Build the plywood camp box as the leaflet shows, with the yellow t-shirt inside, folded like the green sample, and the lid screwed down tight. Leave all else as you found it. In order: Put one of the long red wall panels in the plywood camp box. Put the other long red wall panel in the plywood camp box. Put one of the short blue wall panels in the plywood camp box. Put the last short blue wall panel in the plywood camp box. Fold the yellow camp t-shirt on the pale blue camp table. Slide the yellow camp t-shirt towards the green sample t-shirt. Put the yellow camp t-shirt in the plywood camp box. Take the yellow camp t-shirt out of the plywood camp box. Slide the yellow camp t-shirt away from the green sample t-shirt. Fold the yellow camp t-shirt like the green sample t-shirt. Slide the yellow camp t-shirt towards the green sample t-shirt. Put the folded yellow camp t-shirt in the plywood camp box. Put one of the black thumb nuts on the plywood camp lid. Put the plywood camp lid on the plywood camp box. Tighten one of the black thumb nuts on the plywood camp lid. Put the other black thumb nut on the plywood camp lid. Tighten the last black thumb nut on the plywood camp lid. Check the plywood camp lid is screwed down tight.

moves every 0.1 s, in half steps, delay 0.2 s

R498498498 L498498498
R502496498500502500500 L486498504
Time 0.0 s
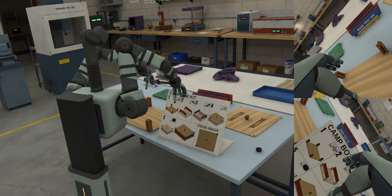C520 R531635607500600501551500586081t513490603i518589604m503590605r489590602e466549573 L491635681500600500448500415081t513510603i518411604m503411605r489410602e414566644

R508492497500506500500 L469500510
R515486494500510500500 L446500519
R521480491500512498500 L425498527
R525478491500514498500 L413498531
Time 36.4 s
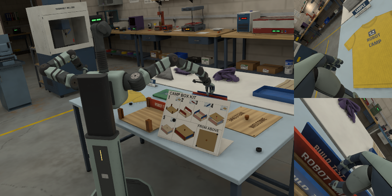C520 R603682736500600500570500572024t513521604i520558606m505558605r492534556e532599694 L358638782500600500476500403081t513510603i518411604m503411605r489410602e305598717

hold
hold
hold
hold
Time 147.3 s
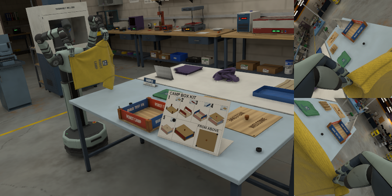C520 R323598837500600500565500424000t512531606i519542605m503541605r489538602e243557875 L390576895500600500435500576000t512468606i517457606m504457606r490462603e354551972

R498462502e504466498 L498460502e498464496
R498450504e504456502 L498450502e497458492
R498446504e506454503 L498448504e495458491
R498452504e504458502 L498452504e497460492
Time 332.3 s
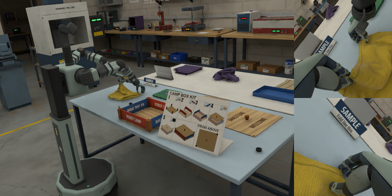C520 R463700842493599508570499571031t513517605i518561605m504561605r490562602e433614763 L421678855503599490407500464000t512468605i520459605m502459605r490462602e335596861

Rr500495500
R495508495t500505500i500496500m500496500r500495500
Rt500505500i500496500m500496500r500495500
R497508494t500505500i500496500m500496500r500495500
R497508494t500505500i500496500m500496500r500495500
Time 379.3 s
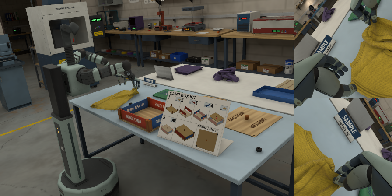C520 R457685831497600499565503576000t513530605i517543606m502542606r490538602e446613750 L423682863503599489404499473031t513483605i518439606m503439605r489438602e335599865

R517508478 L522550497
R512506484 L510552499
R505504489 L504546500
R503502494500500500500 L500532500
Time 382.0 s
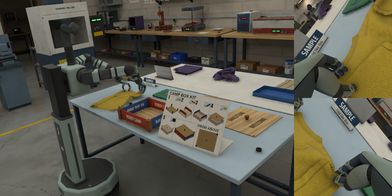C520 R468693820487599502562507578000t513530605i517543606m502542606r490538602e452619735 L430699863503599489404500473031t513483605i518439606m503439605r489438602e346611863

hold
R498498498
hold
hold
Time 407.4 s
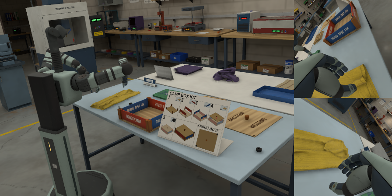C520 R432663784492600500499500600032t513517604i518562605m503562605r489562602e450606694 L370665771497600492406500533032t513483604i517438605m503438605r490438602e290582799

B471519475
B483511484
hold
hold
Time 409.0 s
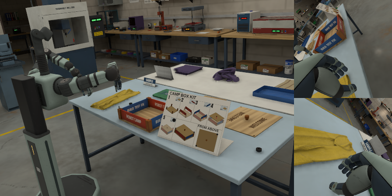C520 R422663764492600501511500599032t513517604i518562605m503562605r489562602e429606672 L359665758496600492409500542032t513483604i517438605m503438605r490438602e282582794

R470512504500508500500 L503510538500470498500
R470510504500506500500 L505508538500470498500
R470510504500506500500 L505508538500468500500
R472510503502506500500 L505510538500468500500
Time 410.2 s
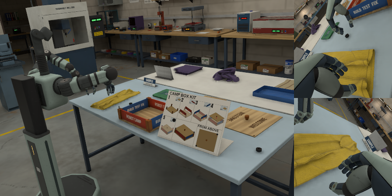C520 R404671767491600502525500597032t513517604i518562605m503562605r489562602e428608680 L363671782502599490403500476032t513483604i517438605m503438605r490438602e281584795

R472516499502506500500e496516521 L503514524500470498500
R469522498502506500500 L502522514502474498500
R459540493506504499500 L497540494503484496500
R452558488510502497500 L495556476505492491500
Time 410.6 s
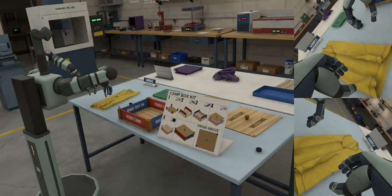C520 R399674767490599503530500595032t513517604i518562605m503562605r489562602e427609684 L364674789505599490411500454032t513483604i517438605m503438605r490438602e284586796

R458554487510502497500 L492554471505498491500
R471540489506500497500 L493540473503500496500
R485520494 L496520484502500498500
R494506497502500500500 L497506492
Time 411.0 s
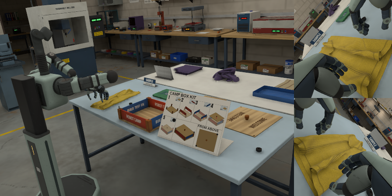C520 R390685766492599509532494595032t513517604i518562605m503562605r489562602e426616688 L364685786510599494415506447032t513483604i517438605m503438605r490438602e289592797

R498498498
hold
hold
hold
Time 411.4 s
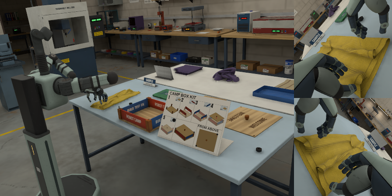C520 R388688765492599510532493594032t513517604i518562605m503562605r489562602e426618688 L363687784511599495416507447032t513483604i517438605m503438605r490438602e290594798

L502498498
R500498500
hold
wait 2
R498506498t500496500i500503500m500503500r500504500 L496504498t500503500i500497500m500497500r500497500
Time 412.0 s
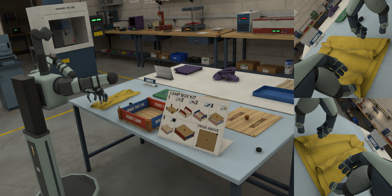C520 R388687765492599510532493594032t513517604i518562605m503562605r489562602e426618688 L364687784511599494416507447032t513483604i517438605m503438605r490438602e291594798

R498512496500500502500 L494512499500500498500t500504500i500496500r500496500
R495520495500500504500i500503500m500503500 L490520499498500496500
R495526493501500506500 L488526497
R495528495r500501500e505530489 L490526499498500498500
R496528497 L494528499
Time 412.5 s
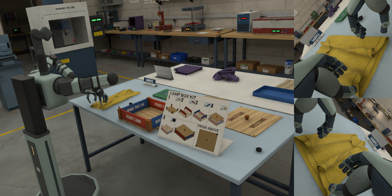C520 R388690765491599510532493594038t512514604i518565605m503565605r489565602e426619687 L363690784513599494416507447038t512486604i518435605m503435605r490435602e290596799

R498528498 L498528498
R498526498 L500528498
R498522498 L498522498
R500516498 L498514498
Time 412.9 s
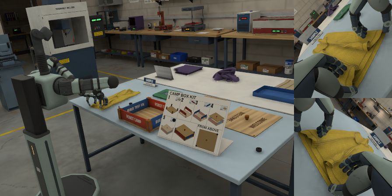C520 R387696764489599510532493594039t512513604i518565605m503565605r489566602e427625686 L362696784513599493416507447039t512486604i518435605m503435605r490434602e290601800

R500508498 L498508498
Lm501499500
hold
Lm501499501
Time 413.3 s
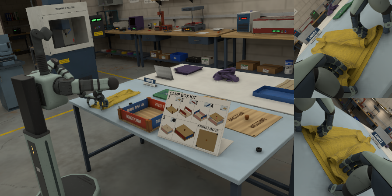C520 R387700764489599511532493594039t512513604i518565605m503565605r489566602e426627686 L362699784514599493416508447039t512486604i518434605m503435605r490434602e290604801

hold
Rt500502500i500499500m500498500r500498500 Lt500498500i500502500m500500501r500501500
R498500500t500505500i500495500m500495500r500495500 L500504498t500495500i500505500m500504501r500505500
R500500502t500505500 L502504500
R500500504t500505500i500496500m500495500r500495500 L502504500t500495500i500505500m500504501r500505500
R500500504t500504500i500496500m500495500r500495500 L502504500t500496500i500505500m500504501r500505500
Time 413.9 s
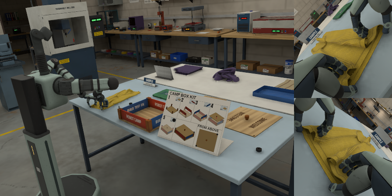C520 R387700765490599511532493594034t513516604i518563605m503563605r489563602e426627686 L362699785514599493416508447034t513484604i518437605m504437605r490437602e291604801

R500500502t500504500i500496500m500496500r500495500 Lt500496500i500505500m500504501r499505500
R500500502t500504500i500496500m500496500r500495500 L500504500t500496500i500505500m500504501r499505500
R500500504t500504500i500496500m500496500r500495500 L500504500t500496500i500505500m500504501r500505500
Rt500504500i500496500m500496500r500495500 L500504500t500495500i500505500m500504501r500505500
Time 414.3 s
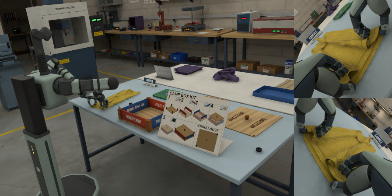C520 R388700765490599511532493594024t513521605i518558605m503557605r489558602e426627687 L363699785514599493416508447024t513480605i518443605m504442605r489443602e291604801

R500500502t500504500i500496500m500496500r500495500 L500506500t500495500i500506500m500504500r500505500
R500500504t500505500i500496500m500496500r500495500 L500506500t500495500i500506500m500505500r500505500
Rt500505500i500496500m500496500r500495500 L500506500t500495500i500506500r500505500
R500502504t500505500i500496500m500496501r500495500 L500504500t499494500i500506500m500503501r500505500
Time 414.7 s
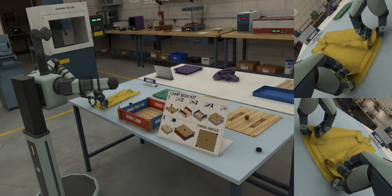C520 R388700766490599511532493594016t513525605i518553605m503553605r489552602e426627687 L364699786514599493416508447014t513475605i518449606m504447605r489448602e291604800

R500502504t500505500i500496500m500496501r500495500 L500504500t499494500i500507500m499503501r500505500
Rt499505500i500495500m500496501r500494500 L502506500t500493499i500507499m499504501r500506500
R500502500t499506500i500495500m500495500r500494500 Lt500492499i500507498m500504500r500506500
R500502500t500506500i500495500m500495500r500494500 Lt500493499i500506498m500504500r500506500
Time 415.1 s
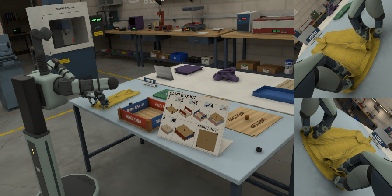C520 R388700767490599511532493594005t513530605i518549605m504548605r489546602e426627688 L365699786514599493416508447006t513472606i518455606m503451605r489454603e292604800

Rt500508499i500494499m500494499r500494499 Lt501489496i499505498m500501499
Rt500504499i500493499m500494500 Lt502480492i499509496m500504498r501504499
Ri499493498m500499499 Lt502474489i498513494m501505498
Ri499493498
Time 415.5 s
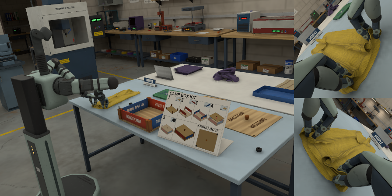C520 R388700768490599511532493594002t513531606i518545606m503544606r489540602e426626688 L365699786514599493416508447001t513470605i518459605m503454604r489459603e292604800

Rt501516496m500496498
Rt502524492i499491496m500493497
Rt503530488i498487494m501491496
hold
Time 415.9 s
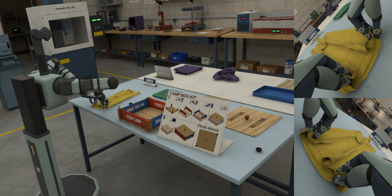C520 R388700768489599511532493595000t513530606i518543606m503544606r489539602e426627688 L365699786514599493416508447000t513466604i519458606m504455604r490460602e292604800

hold
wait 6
R500492500500500502500 L498496498498500500500e492504503
R502482502 L498484502
R506466503 L501470506498500500500
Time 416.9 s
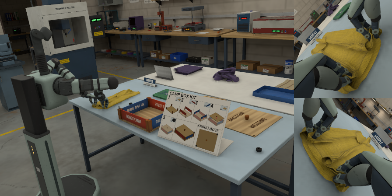C520 R388700768490599511532493594000t513532606i520543606m504544606r489538602e426626688 L365699786514599493416508447000t513466604i519458606m504455604r490460602e292604800

R509454505 L503458510498500500500
R511450509e500476500 L506454513
R512454513 L510454515
R516456516500502500500 L513456521
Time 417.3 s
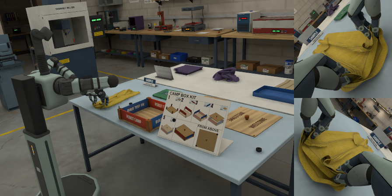C520 R390693769489599511532493594000t513533606i520543606m504544606r489538602e426622687 L365694788513599492416507447000t512465604i519458606m504455604r490462602e290600800

R519458520 L515458524
R521460522 L515460524
R519460522 L517460524
R521462522 L519462524
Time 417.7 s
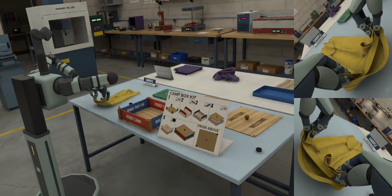C520 R393684772489599511533493594000t513533606i520543606m504544606r489538602e426617688 L368684792513599491416507447000t512465604i519458606m504455604r490462602e288594798

R521462524 L519464526500500500500
R519466524 L519466528
R519466526 L519466528
R517472520e495496511 L515472520
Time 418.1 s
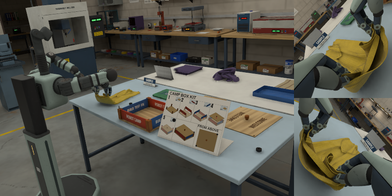C520 R398676778489599511533493594000t513533606i520543606m504544606r489538602e425612689 L372676798513599491416506447000t512465604i519458606m504455604r490462602e287590797

R512478513 L510480513
R505490505 L505488505
L502494502
hold
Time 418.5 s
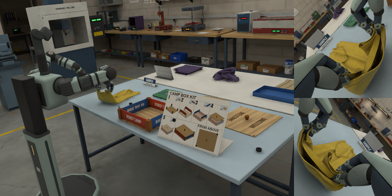C520 R402670782488599511533493594000t513533606i520543606m504544606r489538602e424610691 L376671803513599491416506447000t512465604i519458606m504455604r490462602e288588796

hold
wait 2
L498500496
R500500496
L498500498
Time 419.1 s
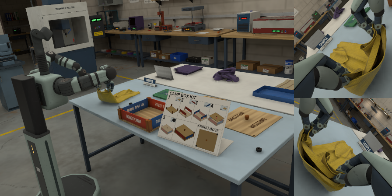C520 R402670783489599511533493594000t513533606i520543606m504544606r489538602e424610692 L376670803513599491416506447000t512465604i519458606m504455604r490462602e288587796

hold
hold
hold
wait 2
R500492502 L500492502
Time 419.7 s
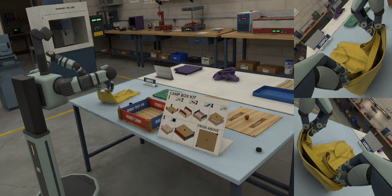C520 R402670782489599511533493594000t513533606i520543606m504544606r489538602e424610691 L376670803513599491416506447000t512465604i519458606m504455604r490462602e288587796

R505484507 L505484507
R509476511 L510474513
R512472515 L512470515
R514468516500498500500 L512468517
R514468514 L512468517e506498497
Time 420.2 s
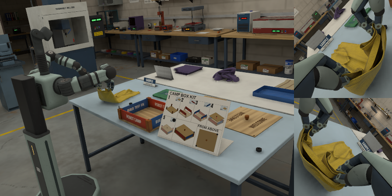C520 R404667784489599511533493594000t513533606i520543606m504544606r489538602e424608692 L377667805513599491416506447000t512465604i519458606m504455604r490462602e288586795

R509474511 L510472513502500500500
R507482509 L505480509
R504490503 L502488504
hold
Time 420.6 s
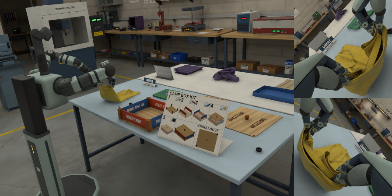C520 R407661788488599511532493595000t513533606i520543606m504544606r489538602e422605694 L380661809513599491416507447000t512465604i519458606m504455604r490462602e289585794

hold
R498498498
hold
hold
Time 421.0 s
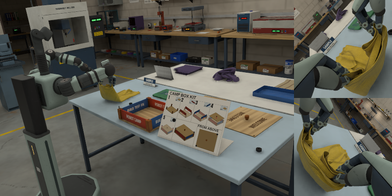C520 R407660788489599511532493595000t513533606i520543606m504544606r489538602e422605694 L381660809513599492416507447000t512465604i519458606m504455604r490462602e289584794

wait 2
B504500500
B512500500
B521500500
B530500500
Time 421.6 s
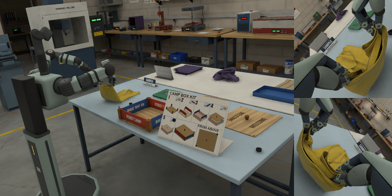C520 R408660789489599511532493595000t513533606i520543606m504544606r489538602e422605695 L381659810513599492416507447000t512465604i519458606m504455604r490462602e290584794

B537501500
B543501500
B546501500
B549500500
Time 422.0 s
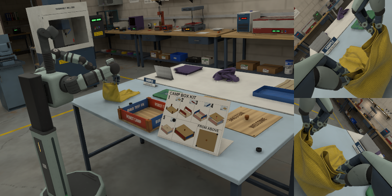C520 R417660800488599511532493595000t513533606i520543606m504544606r489538602e430605704 L390660821513599492416507447000t512465604i519458606m504455604r490462602e297585804

B549500500
B548500500
B544501499
B539501499
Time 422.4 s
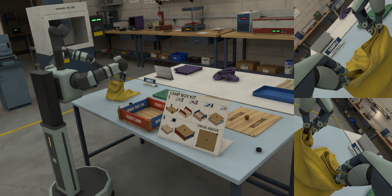C520 R430660817489599511532493595000t513533606i520543606m504544606r489538602e443605720 L403660838513599492416507447000t512465604i519458606m504455604r490462602e310584820

B532501500
B524500500
B515500500
B507500500
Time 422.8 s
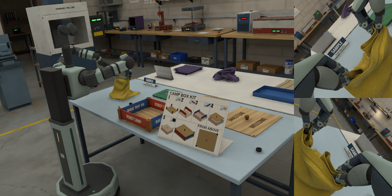C520 R440660829488599511532494595000t513533606i520543606m504544606r489538602e453604734 L413660851513599492415507447000t512465604i519458606m504455604r490462602e320584833

hold
hold
hold
hold
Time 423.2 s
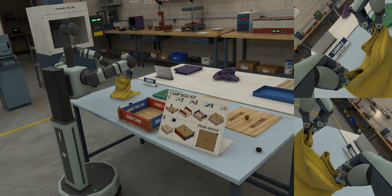C520 R441660831489599511532493594000t513533606i520543606m504544606r489538602e456604737 L415660852513599492415507447000t512465604i519458606m504455604r490462602e323584837

hold
hold
hold
hold
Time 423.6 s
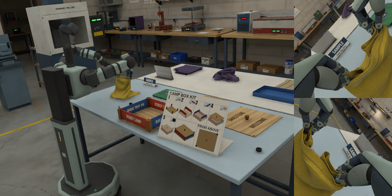C520 R441660831489599511532493595000t513533606i520543606m504544606r489538602e456605737 L415660852513599492415507447000t512465604i519458606m504455604r490462602e323584837

hold
hold
hold
hold
R502506504 L502506502
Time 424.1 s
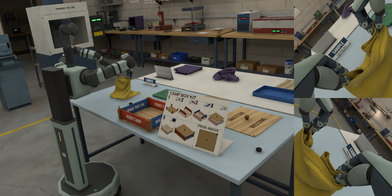C520 R441660831489599511532493594000t513533606i520543606m504544606r489538602e456605737 L415660852513599492415507447000t512465604i519458606m504455604r490462602e323584837

R507514509 L507516507
R514526514 L512526515
R519532520 L517530520
R519534522 L517534520
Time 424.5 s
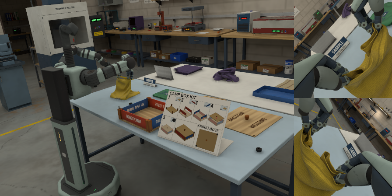C520 R443662833489599511532493595000t513533606i520543606m504544606r489538602e456605738 L416662854513599492415507447000t512465604i519458606m504455604r490462602e324585837

R519534520 L517534520
R517534520 L514534518
R516534518 L514534518
R516536518 L514536518
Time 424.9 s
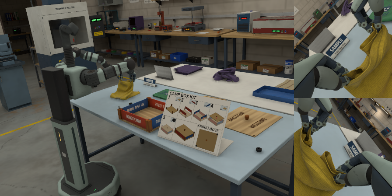C520 R447670838489599511532493595000t513533606i520543606m504544606r489538602e455609741 L420670859513599492415507447000t512465604i519458606m504455604r490462602e329591838

R516540516 L514538516
R512540515 L510540515
R510540513 L510540513
R510540513 L510540513
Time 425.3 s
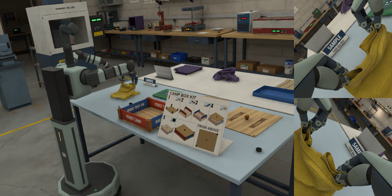C520 R451679842489599511532493595000t513533606i520543606m504544606r489538602e453614745 L423678863513599492415507447000t512465604i519458606m504455604r490462602e334597839

R507540511 L507540511
R505532509e488532514 L507532507
R505524505e490526513 L505524505
R502510502
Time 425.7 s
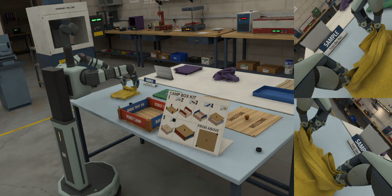C520 R453688845489599511532493595000t513533606i520543606m504544606r489538602e451619749 L425688866513599492415507447000t512465604i519458606m504455604r490462602e339605839

R498500498
L498500496
hold
R500498498
